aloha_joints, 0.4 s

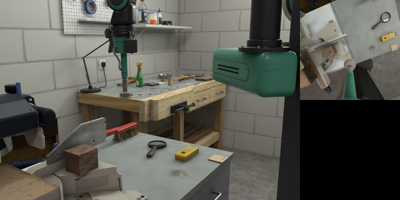R joints -62 35 4 97 0 45 34, 280 409 1107, 0 -1 -100, 47 -88 1, 40. Torso joints 912. Camera -569 476 1272, 97 -16 -20, -16 -99 -1
[-1.079, 0.613, 0.068, 1.686, -0.008, 0.780, 0.594, 1.00, 0.912]

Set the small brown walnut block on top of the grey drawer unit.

[-1.190, 0.876, 0.043, 1.400, 0.007, 0.817, 0.508, 1.00, 0.912]
